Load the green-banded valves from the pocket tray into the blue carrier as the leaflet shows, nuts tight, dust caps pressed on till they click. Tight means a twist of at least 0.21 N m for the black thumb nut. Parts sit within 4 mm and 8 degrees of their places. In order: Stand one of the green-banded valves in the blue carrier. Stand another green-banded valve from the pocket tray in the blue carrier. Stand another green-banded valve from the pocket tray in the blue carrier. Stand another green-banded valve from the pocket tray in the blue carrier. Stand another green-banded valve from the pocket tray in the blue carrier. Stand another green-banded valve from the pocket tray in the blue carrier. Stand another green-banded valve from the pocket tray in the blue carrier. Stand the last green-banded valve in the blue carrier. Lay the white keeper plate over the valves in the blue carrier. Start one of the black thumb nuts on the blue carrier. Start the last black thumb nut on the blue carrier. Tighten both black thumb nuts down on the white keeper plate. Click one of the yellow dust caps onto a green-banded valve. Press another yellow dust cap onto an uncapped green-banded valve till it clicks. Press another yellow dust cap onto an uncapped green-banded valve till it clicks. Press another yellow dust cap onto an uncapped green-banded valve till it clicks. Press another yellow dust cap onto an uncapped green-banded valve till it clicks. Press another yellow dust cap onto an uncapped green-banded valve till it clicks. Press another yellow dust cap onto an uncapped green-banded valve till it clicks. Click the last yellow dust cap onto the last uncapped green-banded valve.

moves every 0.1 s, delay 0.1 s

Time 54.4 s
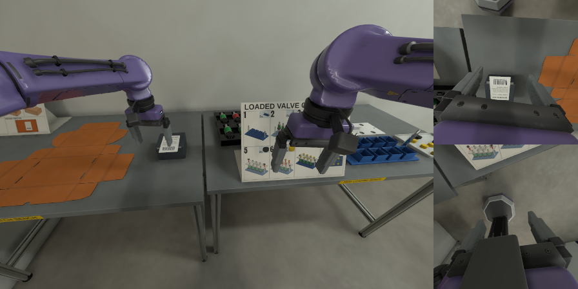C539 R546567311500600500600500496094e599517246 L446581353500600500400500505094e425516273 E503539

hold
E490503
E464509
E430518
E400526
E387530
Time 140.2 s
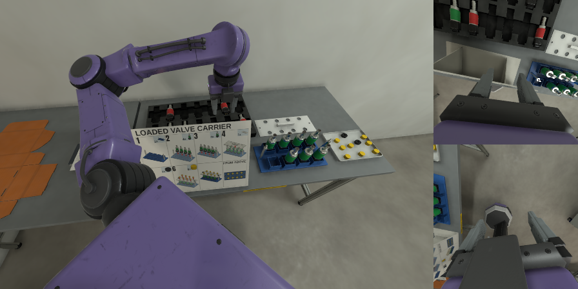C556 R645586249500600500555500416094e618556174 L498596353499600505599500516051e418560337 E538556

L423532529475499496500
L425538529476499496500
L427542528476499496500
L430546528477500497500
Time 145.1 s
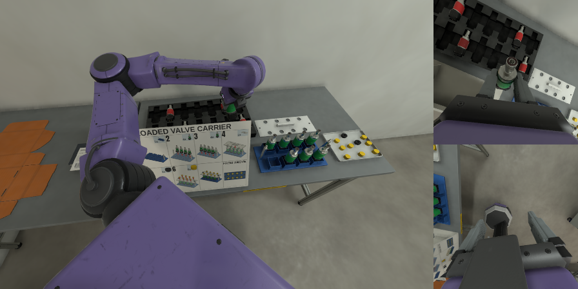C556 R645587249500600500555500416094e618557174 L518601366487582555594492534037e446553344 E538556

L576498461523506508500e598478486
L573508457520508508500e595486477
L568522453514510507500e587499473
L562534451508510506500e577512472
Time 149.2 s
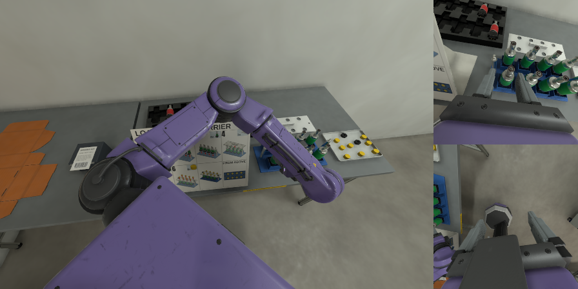C556 R645587249500600500555500416094e617557174 L560625327491564576599498514045e498556330 E538556

L443436521487483485500e425454529
L439441525485480483500e414466528
L435448529483476482500e406476523
L432454532481473481500e401487516
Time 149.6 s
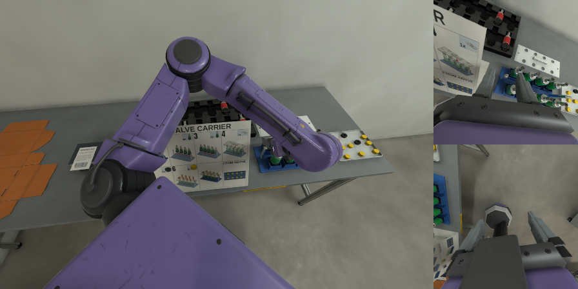C556 R645587249500600500555500416094e617557174 L543605334491575565593484532045e473544339 E538556

L430462536479469481500e400499509
L430469540476465481500e402510502
L430478544473463482500e407521496
L432487548470464484500e418528491
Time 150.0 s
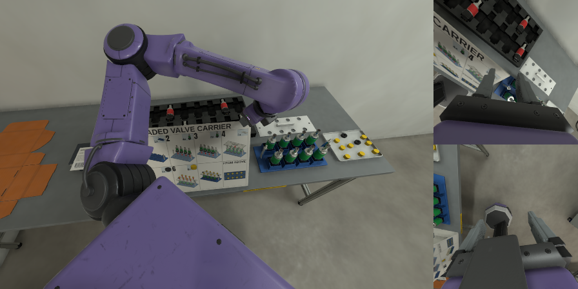C556 R645587249500600500555500416094e618557174 L521593345491590542573477565045e441545341 E538556

L433494552470471487500e430532488
L435499556472481490500e445531487
L436499557478490493500e458525487
L437495555486496495500e468520488
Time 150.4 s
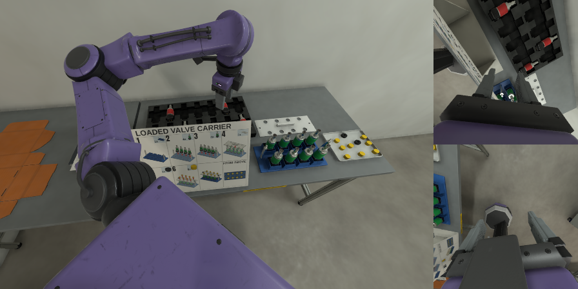C556 R645587249500600500555500416094e618557174 L500590361497600509547494588045e421555337 E538556

L442491547
L452489536498499499500
L467491523
L482494512
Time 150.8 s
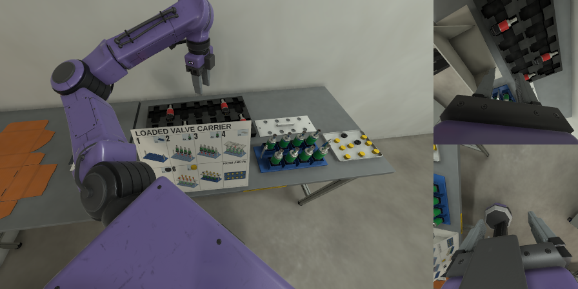C556 R645587249500600500555500416094e618557174 L482588376500600500545500589045e414558334 E538556

hold
hold
hold
hold
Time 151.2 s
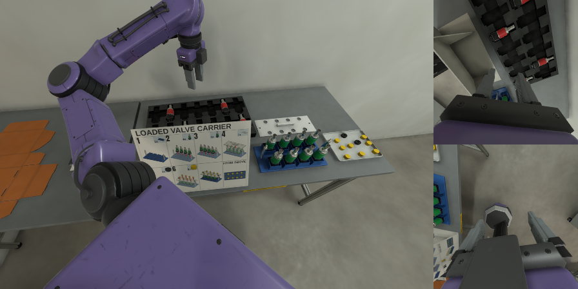C556 R645587249500600500555500416094e617557174 L479587378500600500545500590045e413559333 E538556

B501500499
B507500492
B518500479
R502501501 B532499462
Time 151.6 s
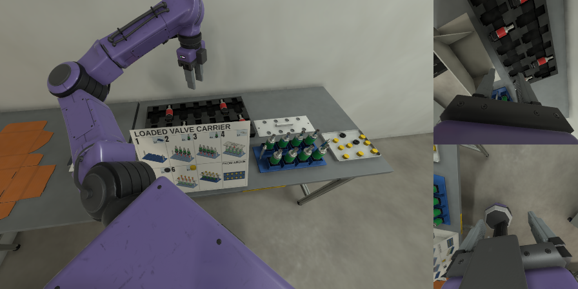C556 R645586250501600500555500416094e619557175 L480586378500600501545499590045e415559335 E538556

R505503502 L506502503 B545498448
B556497437
R505503501 B563496430
L503500501 B567496424
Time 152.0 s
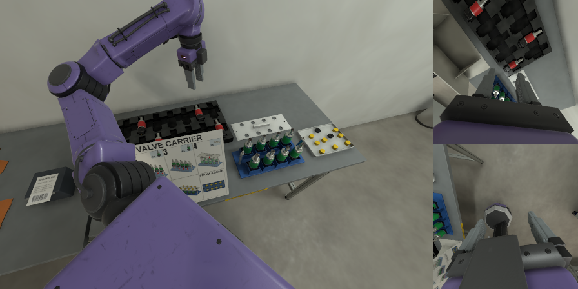C556 R645587249500600500555500416094e618557173 L480587378500600500545500590045e414558333 E538556

B567495423
B565496426
R500500498 B559496433
B551497444
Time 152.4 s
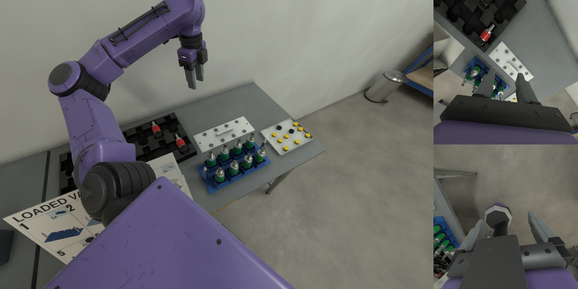C556 R645587249500600500555500416094e617557173 L480587378500600500545500590045e413558333 E538556

B540498455
R497498498 B527499471
L495498497 B513499487
R496497499 L494498497 B506499503
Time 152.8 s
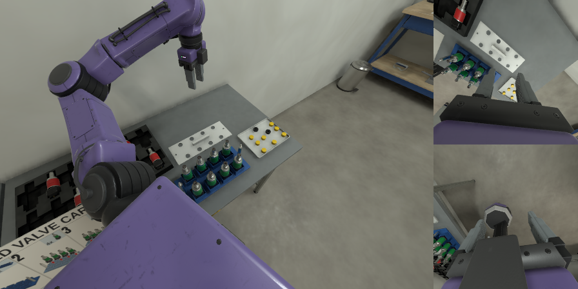C556 R645587249500600500555500416094e616557173 L479587378499600500545501590045e412558333 E538556

L494499497 B509500518
B518500532
R501501505 L500502503 B528501546
B535501559
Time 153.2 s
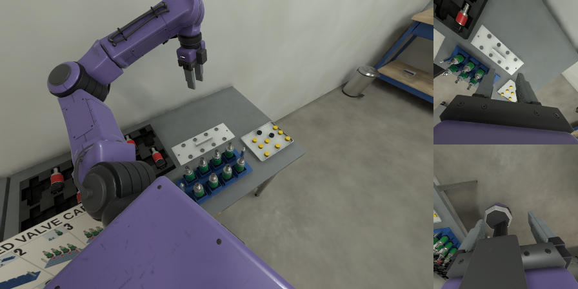C556 R645586250500600501555500416094e618557175 L479586378500600501545499589045e414559335 E538556

R502502506 B541502570
R499500503 L498501502 B545503577
B548503583
L497500500 B549504584
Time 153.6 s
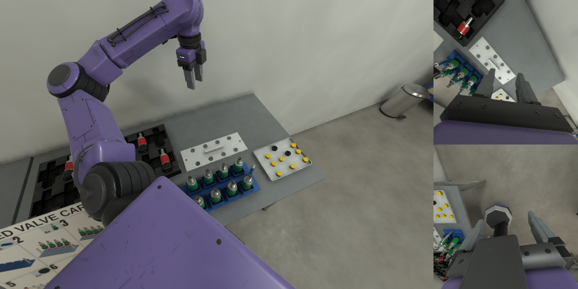C556 R645587250500600500555500416094e618556175 L479587378500600500545500590045e413559334 E538556

B549504582
B547504579
B542503571
B537503562
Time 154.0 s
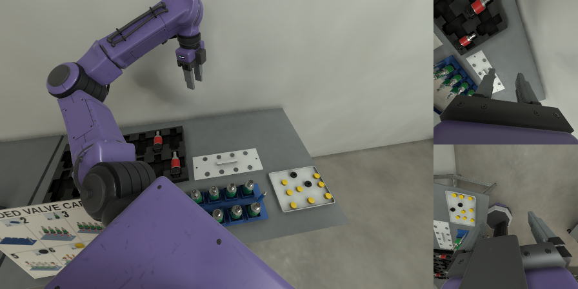C556 R645587250500600500555500416094e617556174 L478587378500600500545500590045e412559333 E538556

B530502550
R498498497 B523501536
L501499498 B514501521
R500500496 B505501510
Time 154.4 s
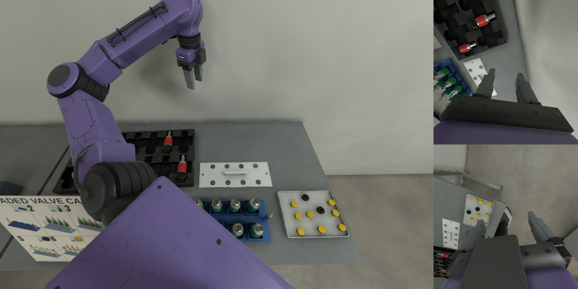C556 R645587250500600500555500416094e618556173 L479587378500600500545500590045e413559332 E538556

R500500495 L502498498 B494501510
B484500519
R497498497 L497498497 B475500535
B466499550
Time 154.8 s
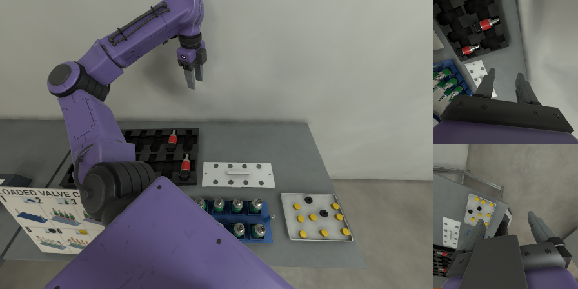C556 R645587249500600500555500416094e616556174 L479587378499600500545500590045e412558333 E538556

L495500499 B458498561
R498499500 L496500499 B451497571
R498499499 L497499498 B446497576
B443496581
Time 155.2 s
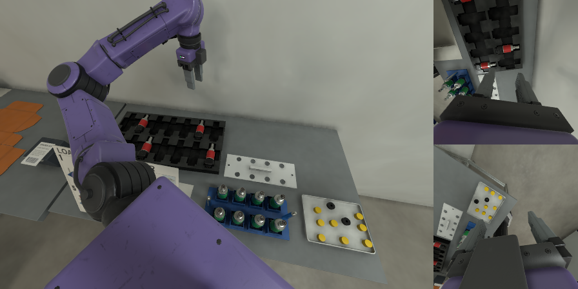C556 R645587249500600500555500416094e618556173 L479587378500600500545500590045e413559333 E538556

B442496584
R500500500 B442496584
R501500501 B444496579
B448496575
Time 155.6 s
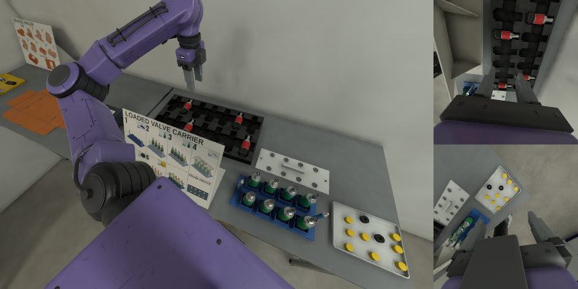C556 R645587250500600500555500416094e618556174 L479587378500600500545500590045e413559333 E538556

B454497566
R502501499 B461498555
B469498542
L504500501 B478499531
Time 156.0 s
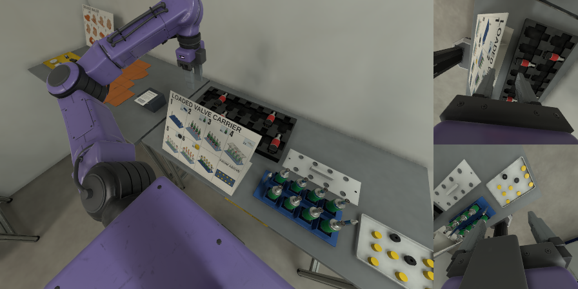C556 R645586250500600500555500416094e618556175 L479587378500600500545500590045e414559334 E538556

R503501500 B488499516
R503501499 L504501502
hold
R502502500
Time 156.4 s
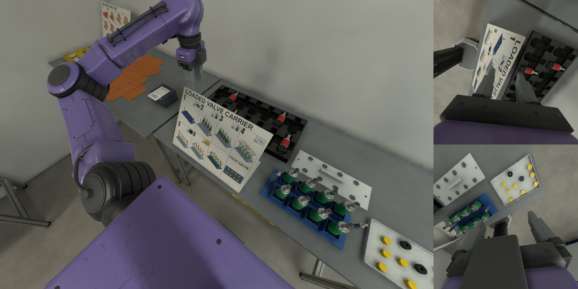C556 R645587249500600500555500416094e618556174 L479587378500600500545500590045e413559333 E538556

L501500500
hold
hold
hold
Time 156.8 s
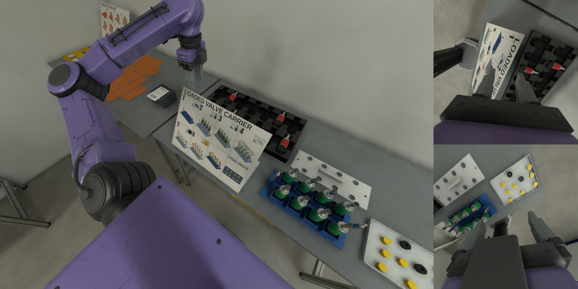C556 R645587249500600500555500416094e618557174 L479587378500600500545500590045e414559334 E538556

hold
hold
hold
hold
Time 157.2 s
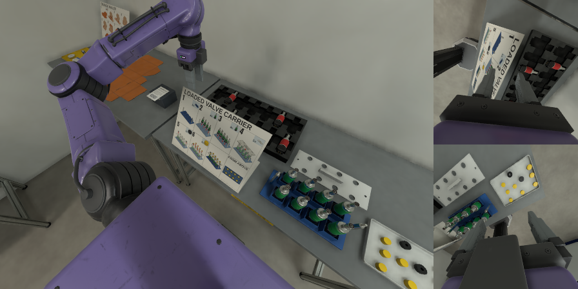C556 R645587249500600500555500416094e617557174 L479587378500600500545500590045e413559333 E538556

B500500500 E498500
E483500
E456500
E422500
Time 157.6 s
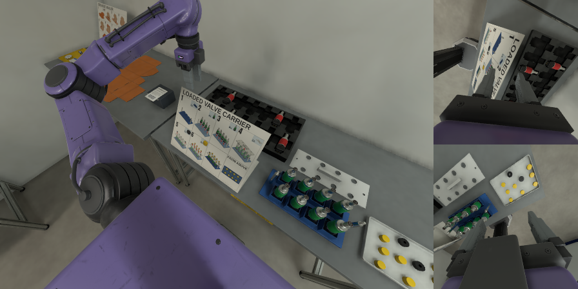C556 R644587257500600500559500419094e620557180 L471587377500600500540500592045e408559329 E535556

E389500
E363500
E347500
E343500
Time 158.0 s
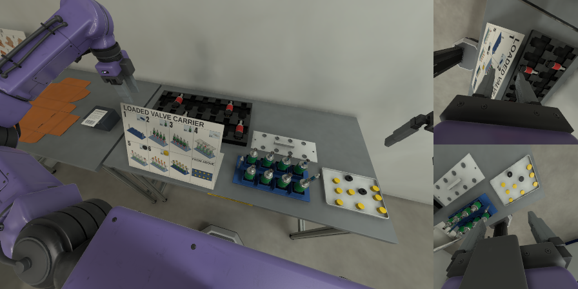C556 R615587323500600500590500457094e631557244 L406587346500600500491500600045e373559274 E506556

E351500
E370500
E399500
E436500
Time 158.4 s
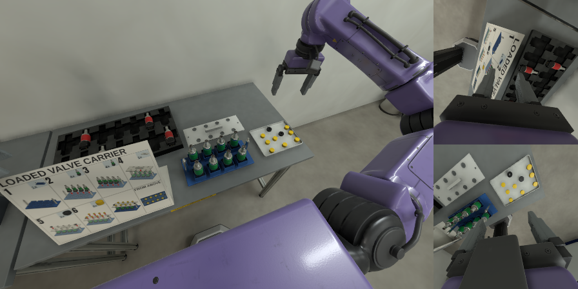C556 R548587371500600500599500513094e604557314 L360587278500600500439500579045e371559199 E474556

hold
hold
hold
hold
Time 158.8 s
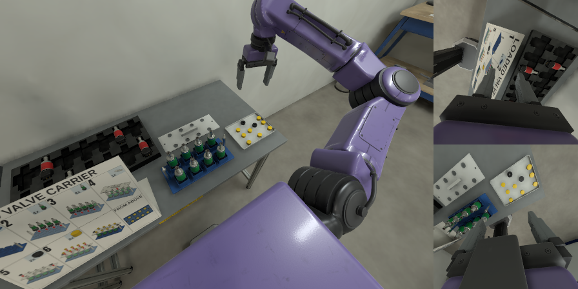C556 R532587376500600500597500524094e594557325 L355587261500600500430500571045e376559185 E467556

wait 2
R492506501500495500500
R483513502500489500500
R470523503500479500500
R459531505500470500500
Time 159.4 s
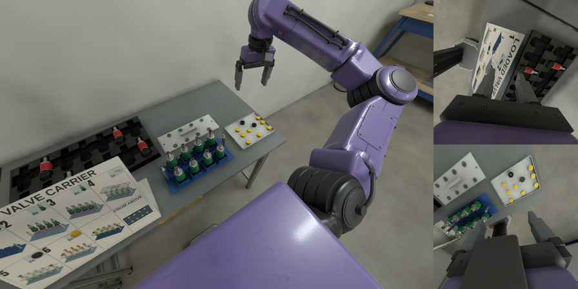C556 R529589376500600500595500531094e591556327 L355587261500600500430500571045e376559185 E467556

R448539506500459500500
R440545507500450500460
R436550506500445500460e456510526
R434552506500444501460e452516526
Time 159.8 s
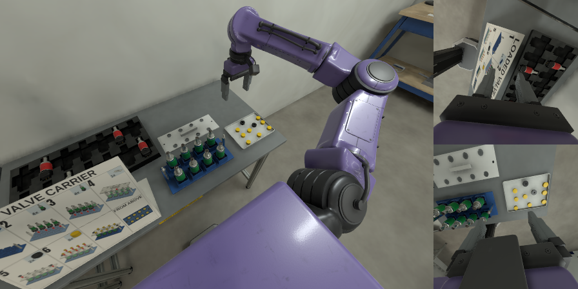C556 R513601378501600499573500569070e580556334 L355587261500600500430500571045e376559185 E467556

R434553505500446501480e449521524
R434554506501448501500
R434555505501451502500
R435556505501453502500
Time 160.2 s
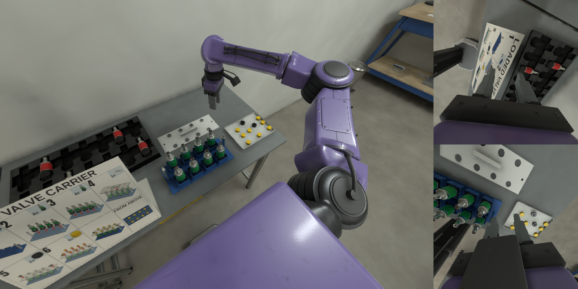C556 R492618380501600499521501598035e563563341 L355587261500600500430500571045e376559185 E467556

R437557505501456502500e440532509
R439558505501459501500e439535503 Le500500500
R446557505501463501500e442537498
R455553504501467501500
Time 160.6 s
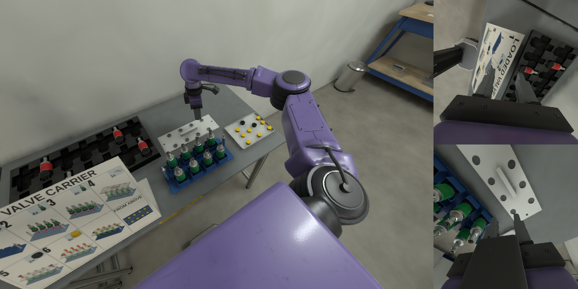C556 R472637382501600499473501596035e543573343 L355587261500600500430500571045e376559185 E467556

R468544503501474501500
R480533501501481501500
R490520501501489501500
R497509501501494501500
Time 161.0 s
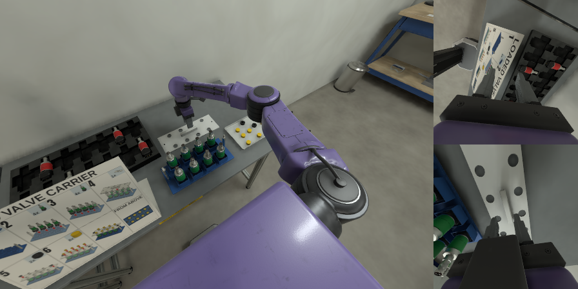C556 R462651382501600499447501585035e532581341 L356587261500600500430500571045e376559184 E467556

hold
hold
R500500500
hold
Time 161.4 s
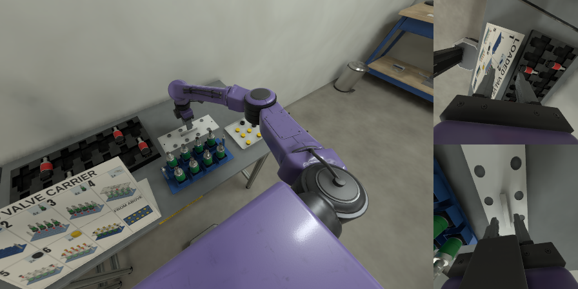C556 R461652383500600500444500583035e532581341 L355587261500600500430500571045e376559185 E467556

R500506500
R500515500
R500524500501501500500
R499528500
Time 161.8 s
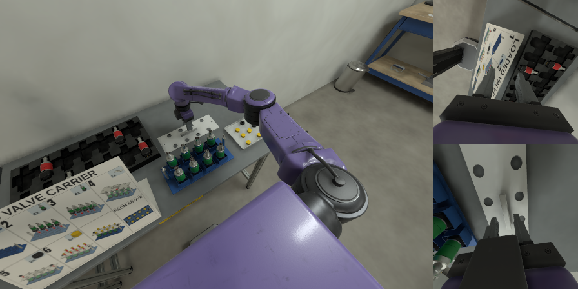C556 R461656383500600500444500583035e531582341 L355587261500600500430500571045e376559185 E467556

R499526500
R499523500
R500516500e498512497
R500510500e499508498
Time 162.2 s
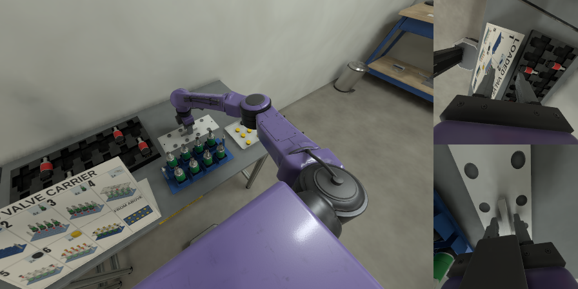C556 R461664383500600501445500583035e529586339 L355587261500600500430500571045e376559185 E467556

R500504499500500500465
hold
hold
hold
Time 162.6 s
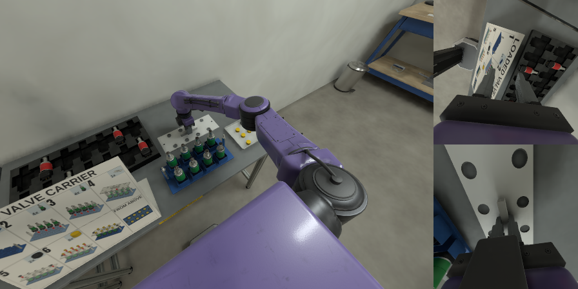C556 R461664382500600501445500583013e529587339 L355587261500600500430500571045e376559185 E467556

R500495500
R500486500
R501474499
R502461497499500500500
R504449492497501498500e511478506
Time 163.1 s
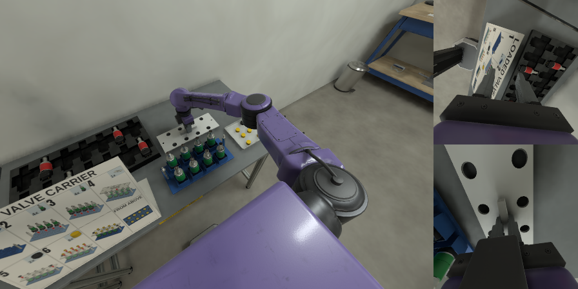C556 R461658382500600501445500583013e531583340 L355587261500600500430500571045e376559184 E467556

R506438485494501497500
R509432475493501496500
R511431465492501495500
R514437454493501495500e523468504
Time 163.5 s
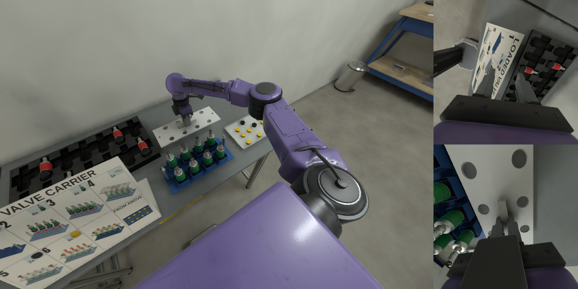C556 R463638376503600495446506584013e537573342 L355587261500600500430500571045e376558184 E467556

R516446444
R518460436498500499500
R521474431502499501500
R523488429505498503500e543488498
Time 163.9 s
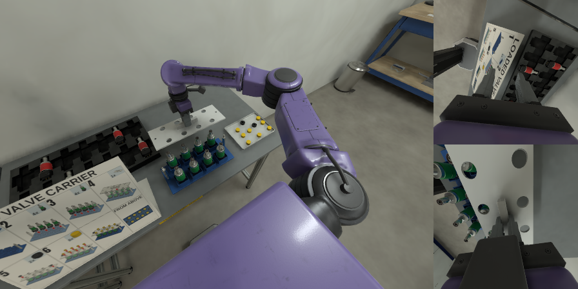C556 R468624357505600492447509584013e547565343 L355587261500600500430500571045e376559185 E467556

R524498431506498504500e540496497
R521506442506498504500e532502497
R516512458504499503500
R510512475502499502500
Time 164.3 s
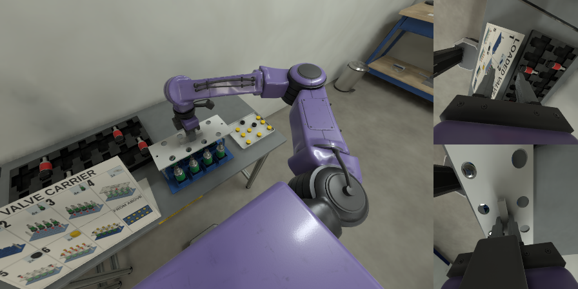C556 R475624338501600500445501583013e558564342 L355586261500600500430500571045e376558185 E467556

hold
hold
hold
R500500499
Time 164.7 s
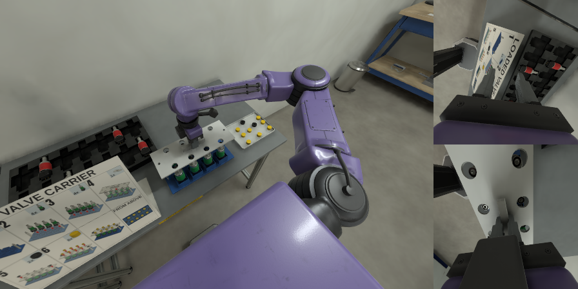C556 R476626335500600500445500583013e560564342 L355586261500600500430500571045e376558185 E467556

hold
R500501499
R500506500
R501511500501501500500
R501516500
R500517500
